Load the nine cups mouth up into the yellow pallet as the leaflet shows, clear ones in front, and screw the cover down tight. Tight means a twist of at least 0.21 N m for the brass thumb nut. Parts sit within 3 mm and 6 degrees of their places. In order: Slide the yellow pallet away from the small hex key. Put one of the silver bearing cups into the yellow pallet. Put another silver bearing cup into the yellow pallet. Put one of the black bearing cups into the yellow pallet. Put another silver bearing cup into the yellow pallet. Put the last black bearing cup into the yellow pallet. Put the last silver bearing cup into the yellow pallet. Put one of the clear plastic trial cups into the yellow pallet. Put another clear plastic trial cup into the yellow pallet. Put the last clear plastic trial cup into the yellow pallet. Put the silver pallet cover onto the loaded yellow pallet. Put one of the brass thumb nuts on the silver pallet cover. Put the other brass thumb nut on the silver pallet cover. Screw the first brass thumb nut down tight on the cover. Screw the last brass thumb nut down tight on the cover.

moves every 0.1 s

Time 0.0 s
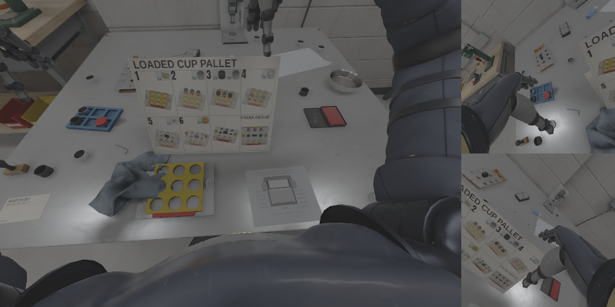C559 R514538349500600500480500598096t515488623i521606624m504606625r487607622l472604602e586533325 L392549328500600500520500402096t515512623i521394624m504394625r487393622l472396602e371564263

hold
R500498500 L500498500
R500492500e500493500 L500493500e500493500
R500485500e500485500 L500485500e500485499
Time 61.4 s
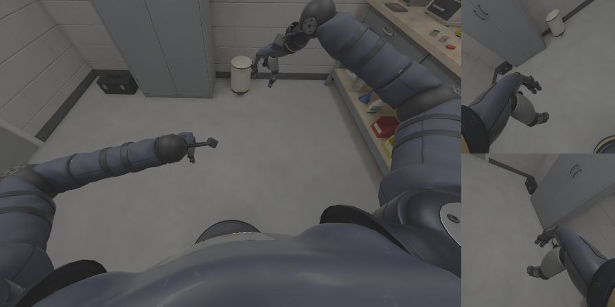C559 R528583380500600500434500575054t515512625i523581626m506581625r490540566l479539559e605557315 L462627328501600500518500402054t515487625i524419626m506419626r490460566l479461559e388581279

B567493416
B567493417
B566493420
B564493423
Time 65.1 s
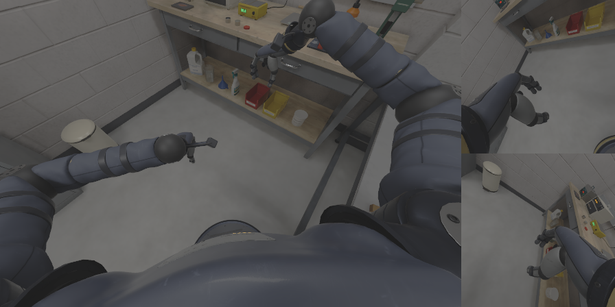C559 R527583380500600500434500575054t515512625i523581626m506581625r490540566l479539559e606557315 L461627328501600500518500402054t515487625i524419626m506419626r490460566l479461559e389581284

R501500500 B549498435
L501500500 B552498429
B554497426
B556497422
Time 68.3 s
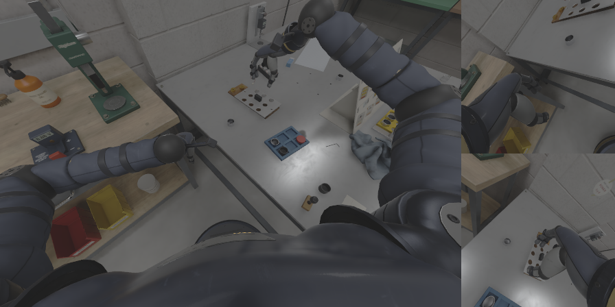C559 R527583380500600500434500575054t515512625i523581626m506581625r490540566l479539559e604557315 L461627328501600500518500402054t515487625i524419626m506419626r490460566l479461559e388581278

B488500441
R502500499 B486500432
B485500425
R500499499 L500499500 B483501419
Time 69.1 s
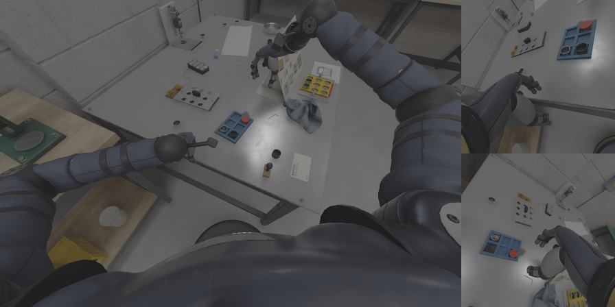C559 R527583380500600500434500575054t515512625i523581626m506581625r490540566l479539559e604557315 L461627328500600500518500402054t515487625i524419626m506419626r490460566l479461559e388581279

B485501429
B487501438
B490500450
R498501501 L499501500 B492500463
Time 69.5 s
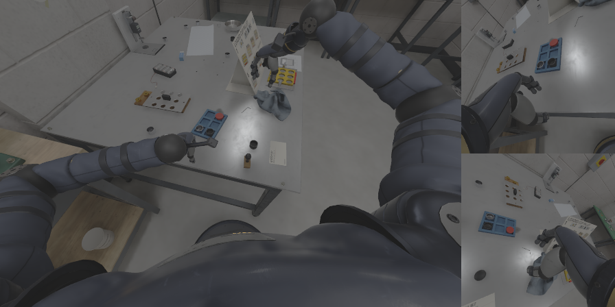C559 R527583380500600500434500575054t515512625i523581626m506581625r490540566l479539559e604557315 L461627328500600500518500402054t515487625i524419626m506419626r490460566l479461559e388581279

B495500477
R497500500
L498500500
R498500501
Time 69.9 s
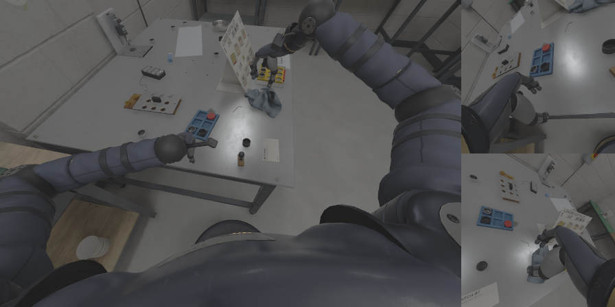C559 R527583380500600500434500575054t515512625i523581626m506581625r490540566l479539559e604557315 L461627328500600500518500402054t515487625i524419626m506419626r490460566l479461559e388581279

hold
hold
hold
hold
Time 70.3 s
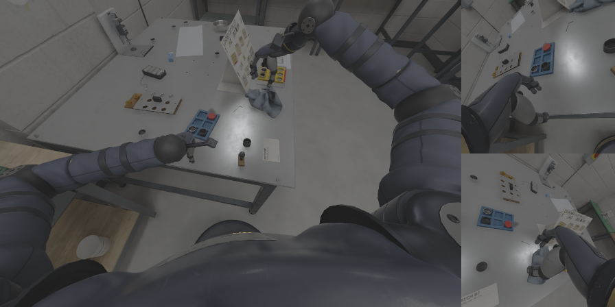C559 R527583380500600500434500575054t515512625i523581626m506581625r490540566l479539559e604557316 L461627328501600500518500402054t515487625i524419626m506419626r490460566l479461559e388581279

R500501500
R498506497500498500500
R497512493500496500500
R495523488500492500500
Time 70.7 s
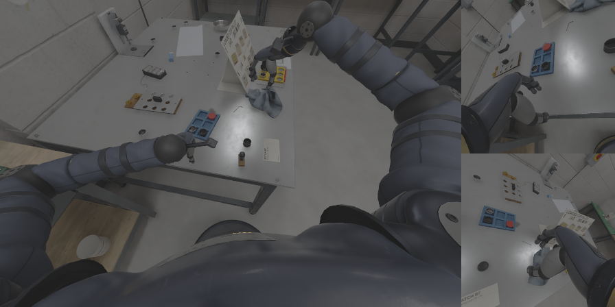C559 R526585379500600500432500574054t515512625i523581626m506581625r490540566l479539559e604558315 L461627328501600500518500402054t515487625i524419626m506419626r490460566l479461559e388581278

R494532483500489500500
R492540479500486500500
R491543477500485500500
R491545477500485500500
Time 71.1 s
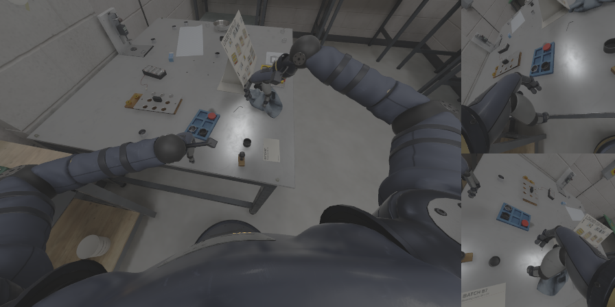C559 R523602370501600500419500558054t515512625i523581626m506581625r490540566l479539559e607565311 L461627328501600500518500402054t515487625i524419626m506419626r490460566l479461559e388581279

R491545478500485500500
R492546478500486500500
R492545479500487501500e500514494
R493543482500488501500
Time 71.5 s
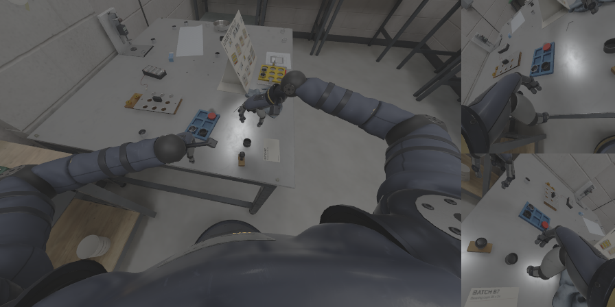C559 R520619362501600500409500542054t515512625i523581626m506581625r490540566l479539559e607572308 L461627328501600500518500402054t515487625i524419626m506419626r490460566l479461559e388581278

R495539487500491500500
R497530492499495500500
R498519496500497500500
R500509498500499500500
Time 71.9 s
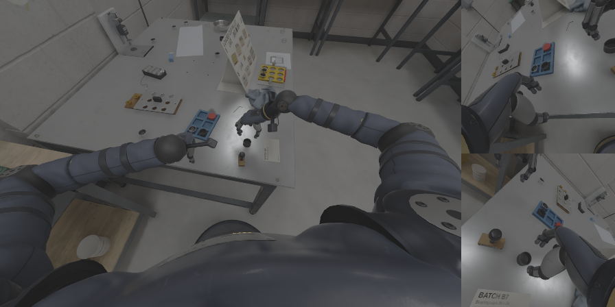C559 R518635357500600500405500531054t515512625i523581626m506581625r490540566l479539559e606577307 L461627328501600500518500402054t515487625i524419626m506419626r490460566l479461559e388582278

hold
hold
hold
R500506500
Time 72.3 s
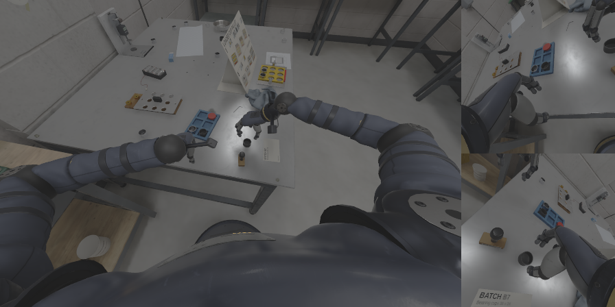C559 R518635357500600500405500531054t515512625i523581626m506581625r490540566l479539559e606577307 L461627328501600500518500402054t515487625i524419626m506419626r490460566l479461559e388582278

R500513499
R500519499
R501520499
R501518500
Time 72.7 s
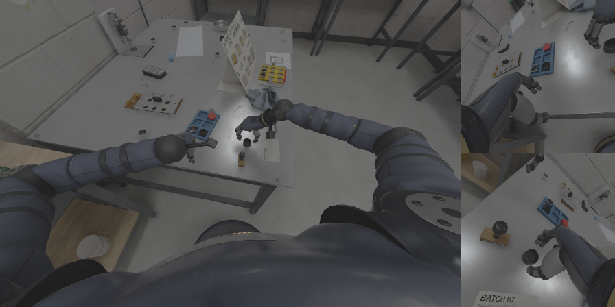C559 R518643357500600500405500531054t515512625i523581626m506581625r490540566l479539559e605580306 L461627328501600500518500402054t515487625i524419626m506419626r490460566l479461559e388582278

R501515500
R500509500
hold
hold
Rt500505500i500496500m500496500
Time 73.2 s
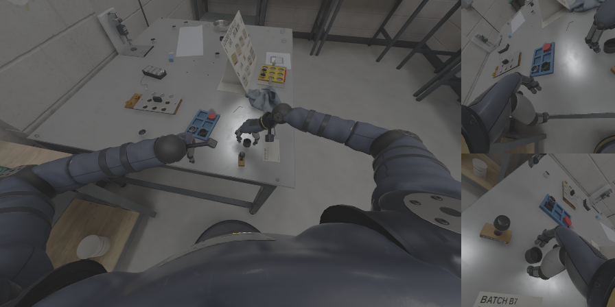C559 R518647357500600500405500531054t515512625i523581626m506581625r490540566l479539559e604582306 L461627328501600500518500402054t515487625i524419626m506419626r490460566l479461559e388582278

Ri500495500m500495500
Rt500506500i500495500m500495500
Rt500505500i500494500m500495500
Rt500505500i500494500m500495500
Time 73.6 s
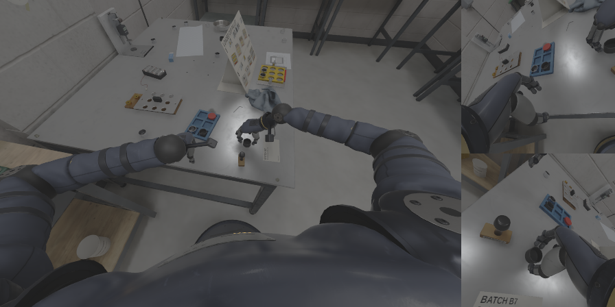C559 R518647357500600500405500531042t515519625i523575626m506575625r490540566l479539559e604582306 L461627328501600500518500402054t515487625i524419626m506419626r490460566l479461559e388582278

Rt500505500i500494500m500495500
Rt500505500i500493500m500495500
Rt500501499i500498499m500495500
Ri500499499m500495500
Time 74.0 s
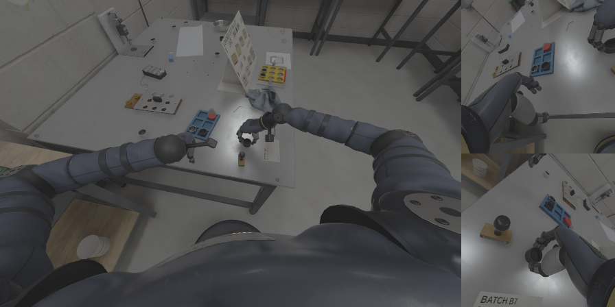C559 R518647357500600500405500531034t515521625i524570626m506570626r490540566l479539559e604582306 L461627328501600500518500402054t515487625i524419626m506419626r490460566l479461559e388582278

Rt500507498i500496499m500499499
Rt501513498i500494499m500499499r500500498l500500498
Rr500500497l501500497
Ri499494499m500497499
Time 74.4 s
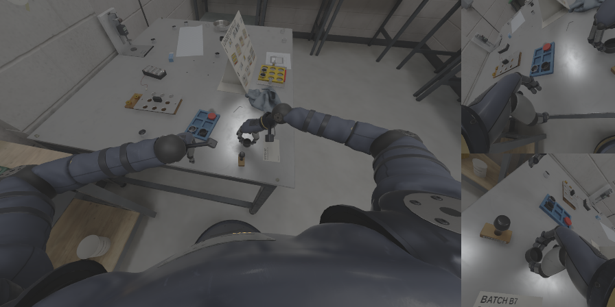C559 R518647357500600500405500531032t515523624i524569626m506570625r490540564l479539558e604582306 L461627328501600500518500402054t515487625i524419626m506419626r490460566l479461559e388582278

Rm500496499r500500497l501501498
Ri499493499r500500497l501500498
Rl500500498
Rr500501497l500500498
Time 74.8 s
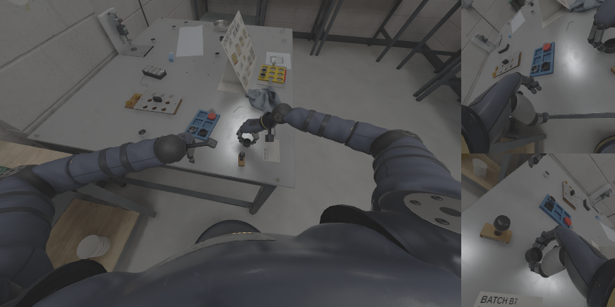C559 R518647357500600500405500531032t515523624i524569626m506570625r490540560l479540555e604582306 L461627328501600500518500402054t515487625i524419626m506419626r490460566l479461559e388582278

R500499500t501511498m500496498l500500498 L499500500
R500493500r500501497l500501498 L494501503
R499484500t501512498i498492498l500501498 L487501508500501500500
R498470501r500501498 L476501515500502500500
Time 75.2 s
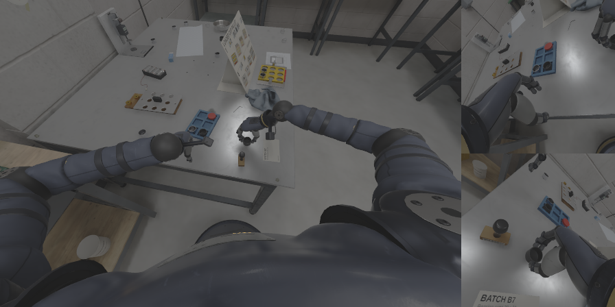C559 R518644357500600500405500531032t515523624i524569626m506569625r490541557l478541552e605581306 L458628330500600500517500401054t515487625i524419626m506419626r490460566l479461559e386581277

R497459500500502500500l500501499e506482505 L465500520500503500500
R494451499500505500500t502514497i499492498m500495499r500501499 L457500524500504500500
R489448498500508500500r500502499 L454500526500505500500
R486447499500511500500 L453499528501505500500
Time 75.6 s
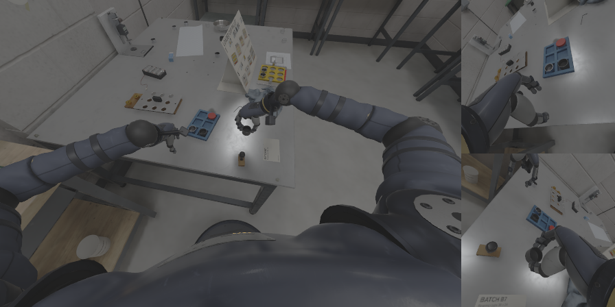C559 R515621357500600500408500540032t515523625i524569626m506569625r490543556l478542551e607573309 L439628341500600500510500401054t515487625i524419626m506419626r490460566l479461559e377575269

R483449498500512500500 L453499528501504500500e485484485
R482449498500513500500 L453500527500504500500
R481449498500514500500 L453500527500504499500
R480449498500515500500 L454500527501504499500
